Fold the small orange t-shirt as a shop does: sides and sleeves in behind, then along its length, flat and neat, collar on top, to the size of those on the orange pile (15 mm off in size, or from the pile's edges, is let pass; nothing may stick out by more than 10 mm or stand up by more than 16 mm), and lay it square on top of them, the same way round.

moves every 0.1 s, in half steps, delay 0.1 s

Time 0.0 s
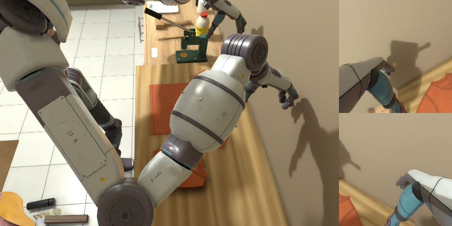C553 R571651376500600501600500507119t521486652i530630654m506630655e475641292 L559669488499600500400499493119t521513652i530370654m506370654e454657559

hold
R497504506500496500500t500503501i500497501m500496500 L489502492500504500500t500497501i500503501m500504500
R492512513500492500500t500507501i500493501m500493500 L475506481500508500500t500493501i500507501m500507500
R486520518500486500500t500510501i500490501m500490500 L460510472500514500500t500490501i500510501m500510500
R484524521500482500500t500510500i500490500m500490500 L453510467500518500500t500490500i500510500m500510500
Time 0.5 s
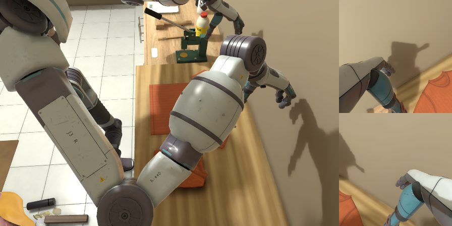C553 R570653378500600500599500511111t521492653i530623655m506625654e474641292 L555670485499600500400499497112t522508653i530377655m506375654e453658559

R481526525500482500500t500510500i500491500m500489500 L448510462500518500500t500490500i500509500m500511500
R481528527500480500500t500510500i500490500m500489500 L443514457500520500500t500490500i500510500m500511500
R480532529502476500500t500511500i500490500m500489500 L441516454500524500500t500490500i500510500m500511500
R480536529502474500500t500511500i500490500m500490500 L438518452500526502500t500489500i500510500m500510500
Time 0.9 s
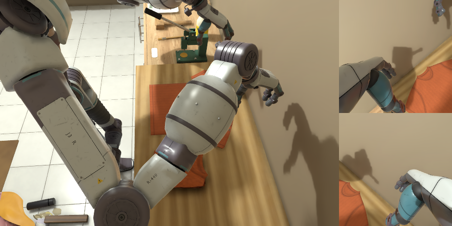C553 R566658384500600500597500526085t521505653i530610655m506610654e472643292 L543672476500600501401500512085t522495653i530390655m506390654e448659561

R482540531500474500500t500511500i500490500m500490500 L435522447498526502500t500489500i500510500m500510500
R482540533500472500500t500510500i500490500m500490500 L433522445498528502500t500490500i500510500m500511500
R482542533502470500500t500499500i500500499m500499500 L433524445500530502500t500491500i500504500m500505500
R482544533502470500500t500507499i500495499m500497499 L433526443500530500500t500498500i500505500m500505500
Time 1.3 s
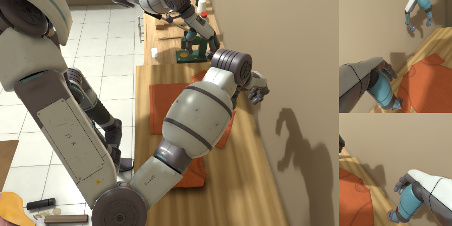C553 R562667391500600500589500546059t521518653i530597655m506598655e470646292 L529677465500600500405500532059t522482653i530403655m506403655e442661562

R484546532502470500500t500499500i500497500m500498500 L432528442498532502500t500498500m500503500
R486544532502468500500t500503500i500495500m500495500 L434528441498532502500m500501500
R488546532500468500500t500502500i500499500m500499500 L436532441500532502500t500489498i500508498m500504499
R488548532500468500500t501515498i500492499m500497499 L440534442500534500500t500498500i500501500m500501500
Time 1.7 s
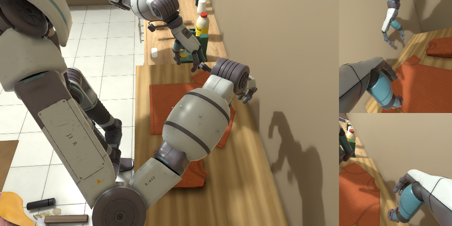C553 R558677398500600500576500565055t521519653i530594654m506595654e468648293 L514683452500600501416500554052t522479653i530406655m506406654e438664561

R491548529502466500500t500501500i500499500m500499500 L442534442498534500500t500495500i500503500m500503500
R493548527502466500500t500500501i500500501 L444534443498534502500t500504501i500497501m500499501
R495548526500468500500t499495501i500503501m500499501 L448536443500534502500i500498500m500499500
R495548526500468500500 L453538446500532502500
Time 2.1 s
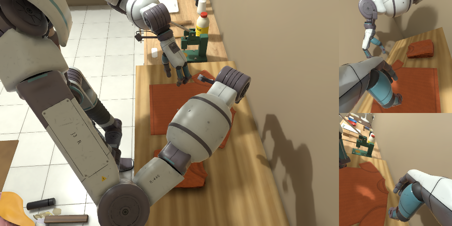C553 R556687404500600500557500582049t521524653i530592655m506594654e470651296 L501691440500600501432500574047t522475653i530409655m506408655e436667559

R498548524502468500500 L457538449498532502500
R500546520502468502500 L459538449498532502500
R503544519500470500500 L462538452500530500500
R505542517500470500500 L466538453500530500500
